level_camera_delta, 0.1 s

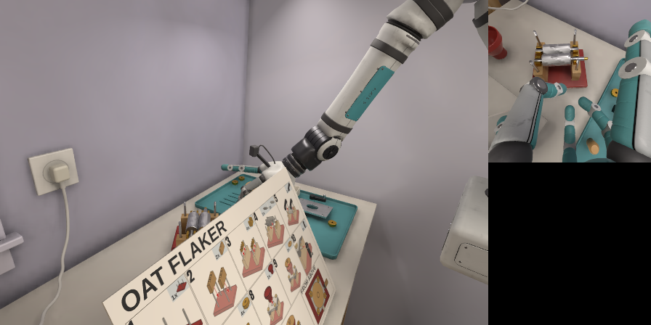R 18 357 625, -71 70 -1, 55 57 61, 31, tips 0 -22 145, 112 -36 130, 14 19 146, -14 20 145, -110 -36 131. Base. Camera 1259, 1 36 93, 100 -4 0

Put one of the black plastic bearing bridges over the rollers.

R512502519517482488506t500495502i501499499m502503502r499502501l498500497 B500500500
